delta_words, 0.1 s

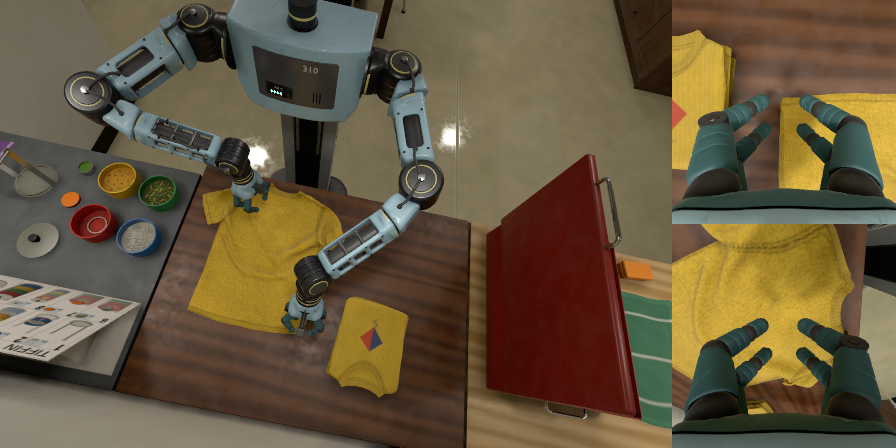R -154 883 429, 11 99 -3, 49 -3 87, 29, tips 19 -24 131, 19 22 131, -19 22 130, -19 -22 131. L 2 894 75, -7 92 -39, -98 0 19, 30, tips 19 24 131, 19 -23 131, -19 -23 131, -19 23 131. Base. Camera 1783, 9 92 38, 99 -10 0

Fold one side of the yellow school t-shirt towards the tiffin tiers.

R right 56 up 5 near 21 tipaway 1 cw 11 tipleft 1 open 3t500499500i500502500m500502500r500498500 L left 3 up 5 near 4 tipnear 2 open 1t500501500i500499500m500499500r500501500 B500500500
